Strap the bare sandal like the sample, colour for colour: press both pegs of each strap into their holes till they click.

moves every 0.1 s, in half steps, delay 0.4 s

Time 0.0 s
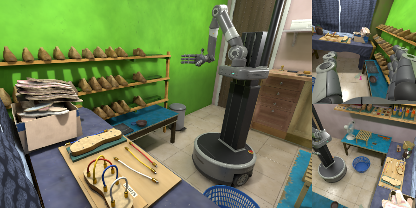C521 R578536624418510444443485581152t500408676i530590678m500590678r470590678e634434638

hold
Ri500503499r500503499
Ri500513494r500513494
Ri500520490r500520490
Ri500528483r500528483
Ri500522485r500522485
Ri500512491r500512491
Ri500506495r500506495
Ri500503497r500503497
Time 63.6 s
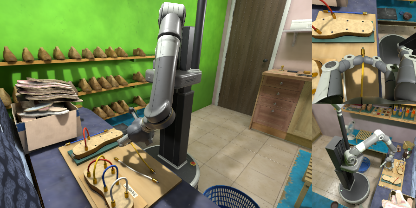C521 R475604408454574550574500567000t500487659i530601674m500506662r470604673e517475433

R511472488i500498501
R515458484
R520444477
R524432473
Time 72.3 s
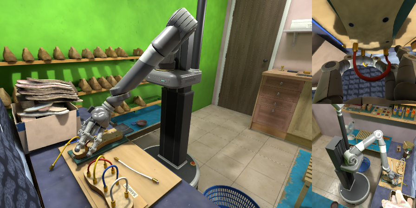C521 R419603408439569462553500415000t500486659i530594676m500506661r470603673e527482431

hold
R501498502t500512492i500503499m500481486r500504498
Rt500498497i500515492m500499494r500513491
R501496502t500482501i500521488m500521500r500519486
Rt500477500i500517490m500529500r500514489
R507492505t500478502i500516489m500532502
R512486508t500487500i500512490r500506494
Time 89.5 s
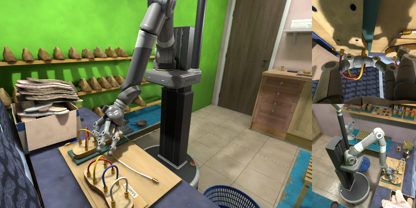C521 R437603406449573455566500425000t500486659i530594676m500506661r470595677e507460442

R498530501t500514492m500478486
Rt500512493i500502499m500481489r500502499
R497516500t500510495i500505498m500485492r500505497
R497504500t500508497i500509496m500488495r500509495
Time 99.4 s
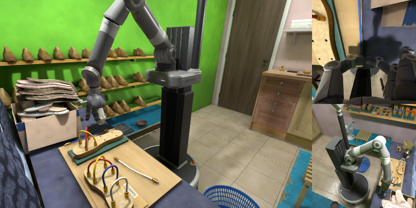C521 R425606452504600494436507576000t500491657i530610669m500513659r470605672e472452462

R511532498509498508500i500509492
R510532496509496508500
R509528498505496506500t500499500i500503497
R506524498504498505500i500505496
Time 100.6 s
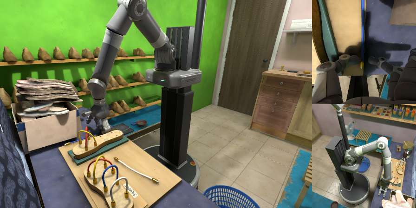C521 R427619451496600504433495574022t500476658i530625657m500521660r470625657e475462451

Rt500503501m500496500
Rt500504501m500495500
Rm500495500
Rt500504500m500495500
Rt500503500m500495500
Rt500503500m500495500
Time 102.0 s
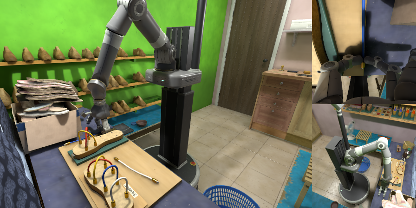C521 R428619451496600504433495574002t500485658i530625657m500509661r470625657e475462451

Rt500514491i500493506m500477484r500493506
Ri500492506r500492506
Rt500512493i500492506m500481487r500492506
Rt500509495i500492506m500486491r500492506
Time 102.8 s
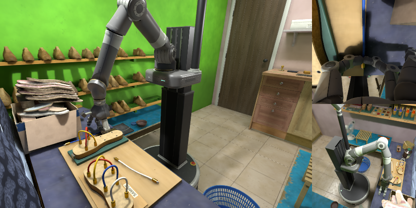C521 R428619451496600504433495574000t500487657i530615665m500506660r470615665e475462451

Ri500492504r500492504
Ri500495502
R500500500i500497501r500496502
R497486500i500496501r500496501
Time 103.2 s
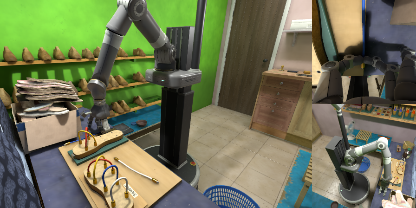C521 R428619451496600504433495574000t500486658i530606671m500506661r470605671e475462451

R493468501r500497501
R490456501
R490454501
R490456501
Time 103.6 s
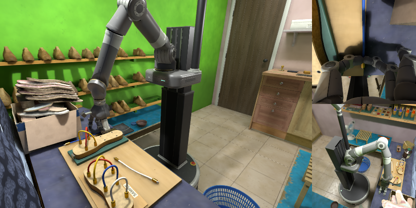C521 R428619451496600504433495574000t500486658i530598675m500506661r470597675e475462451

R492462499
R496478501
hold
hold
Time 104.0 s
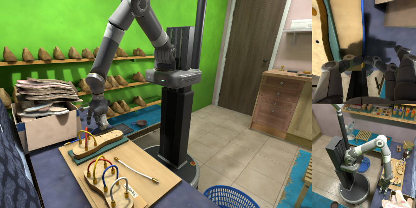C521 R426610451496600504433495574000t500486658i530594676m500506661r470594676e479456453

hold
hold
R500492500
R499482498
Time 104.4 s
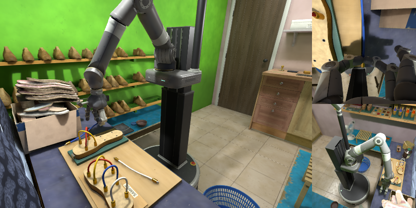C521 R425605451496600504433495574000t500486658i530594676m500506661r470594676e481453454

R499468498
R497456497
R491442492
R484432488
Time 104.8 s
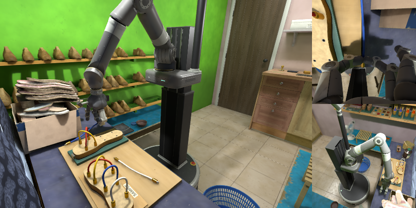C521 R425605451496600504433495574000t500486658i530594676m500506661r470594676e482453454

R479420482t500508496m500487492
R476412479t500509495m500485490
R476408476t500510494m500483489
R478408474t500512493m500481487e529478517
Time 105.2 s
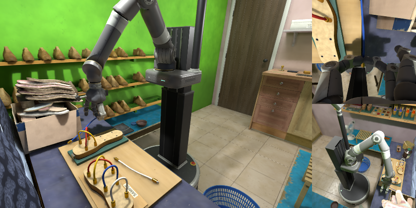C521 R424595450496600504433495574000t500486658i530594676m500506661r470594676e486448457

R488410474500502500500t500513492m500479485e531478518
R502412472500506500500
R519418473500514500500t500513492m500478485
R536428471499520498500
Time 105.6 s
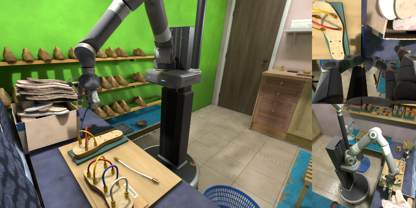C521 R419576446496600504433495574000t500487658i530594676m500506661r470594676e493441462

R552440468499528498500m500479485
R563450463500536500500t500511494i500502500m500482488r500501500
R574466460500546500500t500509495i500504499m500485491r500504498
R578478456499552498500t500507496i500507497m500488493r500507497
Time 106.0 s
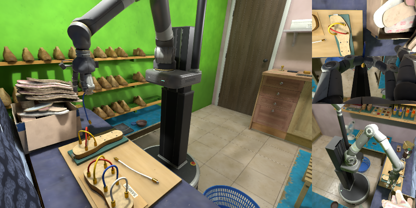C521 R419556440496600503438495578000t500487658i530594676m500506660r470594676e501436467

R580488454497556500500t500508496i500507496m500487492r500508496
R581494456497560500500i500506497m500486491r500507497
R581500456499560498500t500509495i500504498r500504498
R580506454497560497500m500485490
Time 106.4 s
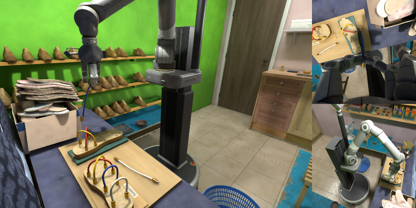C521 R432545432497600503461496592000t500487658i530597675m500506661r470596676e513432471

R578516456496560498500t500510494m500484489r500499500
R577524457497558500500i500499500e571534475
R574534460499552498500t500511494i500498501m500483489r500498501
R569544461499546498500t500511493i500498501m500482488r500498501
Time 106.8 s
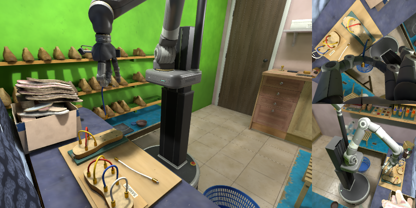C521 R450543422498600502505498600000t500487658i530604672m500506661r470605672e527433470

R559556467499536498500i500498501m500481487
R550564472499528498500t500512493i500497502r500497501
R538570477499520498500i500497502m500480486r500497502
R528572483499512498500t500513492i500497502r500497502
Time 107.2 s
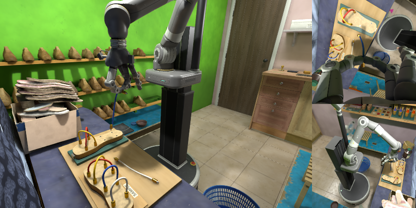C521 R468549412499600501548500588000t500487658i530603672m500506661r470603672e542440465

R521568487497506500500i500497501m500479485r500497502
R518564487498502501500t500511493m500482488r500498501
R521558484t500509495i500501499m500485491r500501499
R524554479t500506496i500505497m500489493r500505497
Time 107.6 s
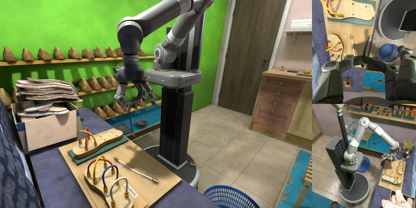C521 R479562406500600501567500574000t500487658i530601674m500506661r470600673e551450458

R527550473t500506497i500508496m500489494r500508496
R532548470t500507496i500508496m500489493r500508496
R536550466m500488493
R538550464i500502499m500487492r500502499
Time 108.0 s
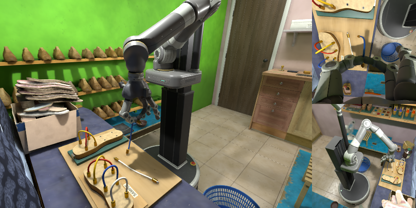C521 R484577402500600501569500572000t500487658i530598675m500506661r470598675e554459452

R536550466t500508495i500499500m500486491r500499500
R536552466t500509495i500498501r500498501
R535552467m500485490
R533552468t500510494
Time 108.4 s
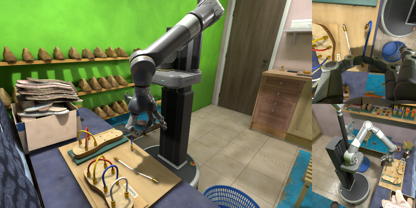C521 R491588396500600501569500572000t500487658i530606670m500506661r470606671e557468447

R530550471i500499501m500484489r500499501
R530548474i500498501m500483489r500498501
R524544476t500511493m500482488r500497501
R521540479i500497502r500497501
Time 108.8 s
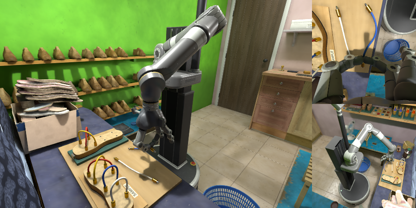C521 R499600388500600501569500572000t500487658i530605671m500506661r470605671e561477443

R517534483t500512493i500496502m500481487r500497502
R515526487t500510494i500494503m500483489r500495503
R512520489t500507496i500494503m500488493r500493503
R508514493i500495502r500495502
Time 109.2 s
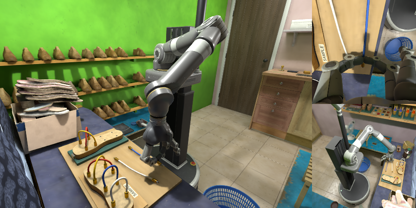C521 R505611382500600501569500572000t500487658i530603672m500506661r470603672e562487441

R505508496r500497501
R503504497i500498501
hold
hold
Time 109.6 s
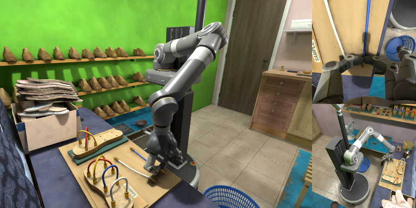C521 R509617378500600500569500572000t500487658i530598675m500506661r470598675e563492439

hold
hold
hold
Rt500504497i500503499m500492494r500502499
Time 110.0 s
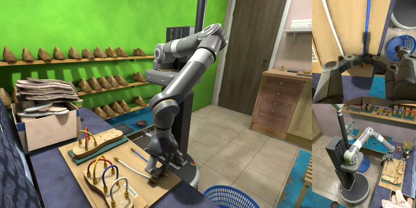C521 R510619378500600500569500572000t500487658i530595676m500506661r470595676e563493439

R500498500t500493499i500514492m500507498r500513493
Rt500484500i500517491m500523500r500521488
R498496501t500478503i500521487m500526501r500523486
R497490503t500480503i500518487m500523501r500518487
R495480504i500511491m500512500
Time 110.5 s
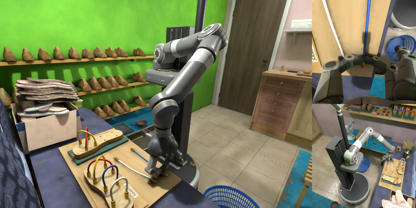C521 R510619378500600500569500572000t500487658i530595676m500506661r470595676e563493439

R494464508500498500500t500494500r500504496
R492450509499494498500t500498499i500505496m500501500r500505496
R495444507497480497500r500503497
R495446504495464497500r500504496
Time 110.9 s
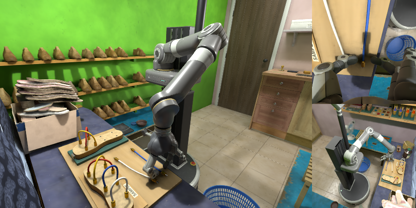C521 R509618378500600500569500572039t500468660i530618663m500531662r470621661e563492439

R498460501492448497500
R498474501489436496500e470448508
R497484503486432496500
R500490503485430498500
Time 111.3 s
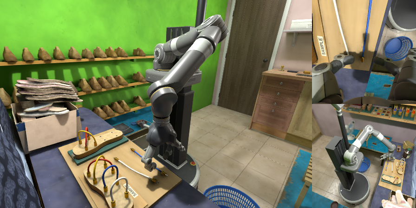C521 R508608379501600499563501577050t500463659i530623658m500536661r470623658e562483442

R498492501484430500500
R500494500483430502500
R498496501483432502500
R498498501481432503500
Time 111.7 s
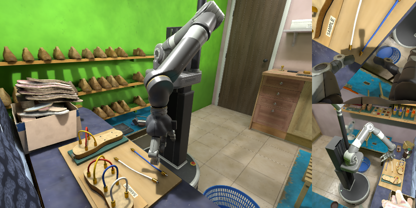C521 R508601380506599491523507597049t500463659i530625657m500535661r470625656e555471444

R498500501480432504500
R500498500480432507500
R498498501478432508500e447478506
R500500500477434510500
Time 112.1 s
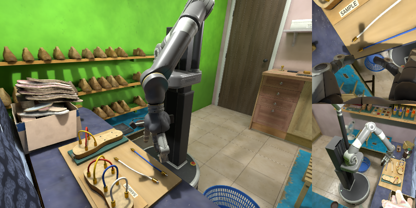C521 R508600380512598483470520593049t500463659i530625657m500535661r470625656e544461445

R500502503477436510500
R500500500475438511500
R498502501475438511500
R500502500475440514500
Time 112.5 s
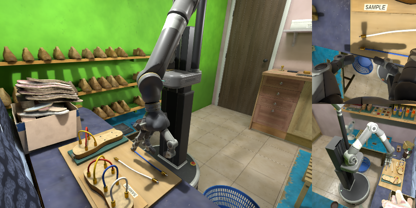C521 R508600379517595475426529561049t500463659i530625657m500535661r470625656e531455446

R500504500475444514500
R501506502475444514500
R498508501473446515500
R498510501473448515500
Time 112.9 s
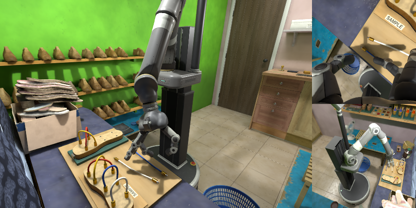C521 R508600379523592468405529514049t500463659i530625657m500535661r470625656e518452447

R501512502475448517500
R501516502473450518500
R501522502475454517500
R498526501481466511500
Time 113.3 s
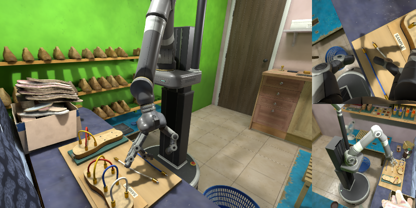C521 R508601379528588461407515468049t500463659i530625657m500535661r470625656e507452447

R499522498488480508500
R500514500
R500504500498498501500
hold
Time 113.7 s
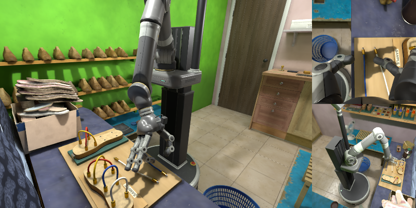C521 R509605379532584456425494434049t500463659i530625657m500535661r470625656e502456445

hold
hold
R500506500496498498500t500503499m500497499
R502516499492494497500t500505499m500495499
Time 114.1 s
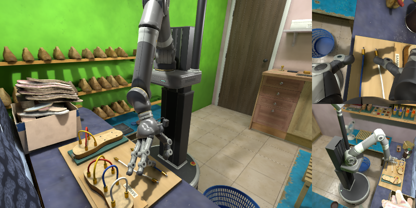C521 R509608379534582454432488428049t500463659i530625657m500535661r470625656e501459443

R500530494490494495500
R501536492490494495500t500503499m500495499
R502534493495494497500t500503499m500494499
R502526493496498498500t500507500m500495500
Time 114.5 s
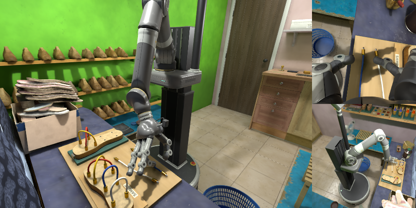C521 R509609379535581453432487428047t500464659i530625657m500534661r470625656e500460443

R502516496t500506500m500495500
R502508499500500500500m500495500
Rm500495500
Rt500502500m500495500
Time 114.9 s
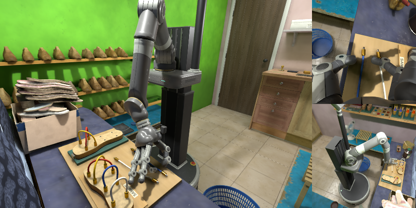C521 R509616377539578450435485425037t500468658i530625657m500528660r470625656e496468439

R497504500t500502500m500495500
Rt500503500m500495500
Rt500504500m500495500
Rt500504501m500495500
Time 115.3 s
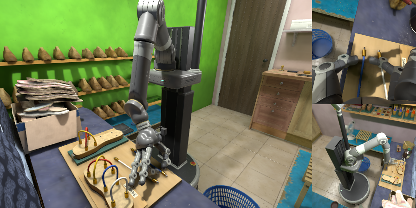C521 R509617377539577450435485425026t500473657i530625657m500522660r470625656e496470438

Rt500504501m500495500
Rt500504501m500495500
Rt500504500m500495500
Rt500504500m500495500
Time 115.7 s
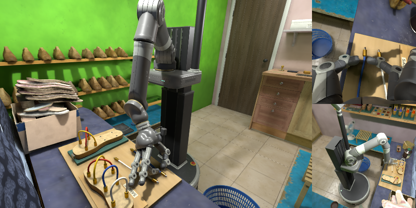C521 R509618377539577450435485425017t500476657i530625657m500516660r470625656e496470438

Rt500504500m500495500
Rt500504500m500495500
R500502500t500504500m500495500
R500500500t500505500m500496500
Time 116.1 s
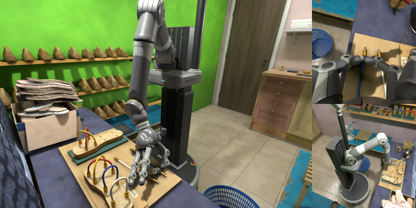C521 R509618377539577450435485425007t500480658i530625657m500511660r470625656e496470438

R500486503m500497500
R500470506t500505500
R498458507t500503499m500498499
R497452508t500506496i500497502m500490494r500497503
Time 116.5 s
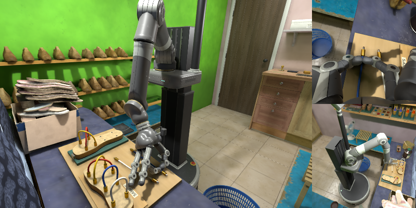C521 R509618377539577450435485425000t500484658i530625657m500506660r470625656e496470438

R497454505t500511493i500494505m500482488r500493506
R498462504t500515490i500493506m500476483r500493506
R498480504i500492506r500492506
Ri500492506r500492506
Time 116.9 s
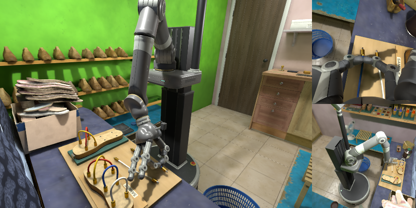C521 R509611378539577450435484426000t500486659i530625657m500506662r470625656e496465440

R500500500i500492506r500492506
Ri500492505r500492505
Ri500492505m500476482r500492505
Ri500492505r500492505
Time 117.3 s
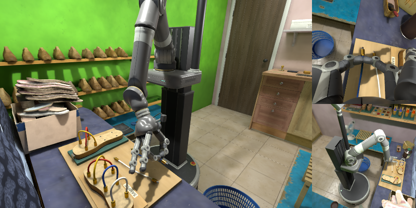C521 R508604379539577450435485425000t500486659i530616664m500506662r470617663e497458445

Ri500492505r500492505
Ri500492504r500492505
Rr500494503
R497494503i500496502
